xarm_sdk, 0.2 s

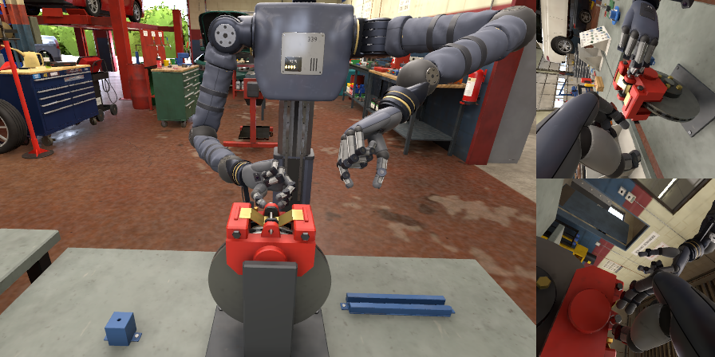R 554 -67 276, 100 3 0, -2 97 26, 20, tips 15 29 124, 24 64 125, 6 65 125, -10 40 66, -21 40 58. L 579 99 340, 57 2 -82, -3 100 0, 20, tips 15 -22 124, 15 -71 126, 6 -43 74, -10 -40 66, -21 -39 60. Base. Camera 1110 -53 568, -92 -4 -40, -5 100 2
right.set_servo_cartesian([554.1, -67.0, 276.5, 90.6, 74.9, 92.0])
right.set_gripper_position(179)
right.move_thumb(15.2, 29.3, 124.4)
right.move_index(23.8, 64.2, 125.4)
right.move_middle(6.2, 64.8, 125.2)
right.move_ring(-9.6, 40.5, 66.0)
right.move_little(-21.3, 39.6, 57.7)
left.set_servo_cartesian([579.2, 98.8, 339.5, 179.9, 34.7, -178.4])
left.set_gripper_position(178)
left.move_thumb(14.7, -22.3, 124.4)
left.move_index(15.3, -71.4, 125.8)
left.move_middle(6.5, -43.4, 74.2)
left.move_ring(-9.7, -40.3, 66.2)
left.move_little(-21.2, -38.6, 59.9)
base.move(0.0, 0.0, 0.0)

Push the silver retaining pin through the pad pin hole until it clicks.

right.set_servo_cartesian([563.4, -67.6, 275.3, 90.7, 74.8, 92.1])
right.set_gripper_position(88)
right.move_thumb(15.2, 35.8, 124.4)
right.move_index(23.9, 59.1, 125.4)
right.move_middle(6.2, 60.2, 125.2)
right.move_ring(-9.6, 40.5, 66.1)
right.move_little(-21.2, 38.6, 59.4)
left.set_servo_cartesian([579.9, 98.8, 339.0, 179.9, 34.7, -178.4])
left.move_thumb(14.7, -22.4, 124.4)
left.move_index(15.2, -71.2, 125.7)
left.move_middle(6.4, -43.6, 74.2)
left.move_ring(-9.8, -40.3, 65.4)
left.move_little(-21.0, -38.6, 60.0)
base.move(0.2, 0.0, 0.0)
